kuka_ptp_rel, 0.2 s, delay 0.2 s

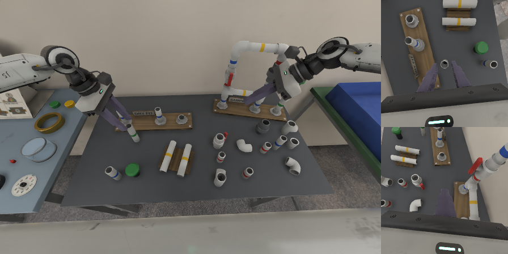R joints 103 56 -121 82 -43 53 -71, 548 -246 171, 16 58 -80, 97 -26 1, 0. L joints 89 53 -98 93 -78 73 -59, 487 237 133, -2 -26 -97, -100 10 0, 42. Torso joints 362. Base. Head -2 54. Camera 142 -3 571, 58 -2 -81, -4 -100 0

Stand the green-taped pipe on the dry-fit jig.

R: GRIP(0.2)
L: PTP_REL {A1 -2.35, A2 -1.12, A3 -0.60, A4 -1.15, A5 -1.25, A6 -2.41, A7 -0.21}
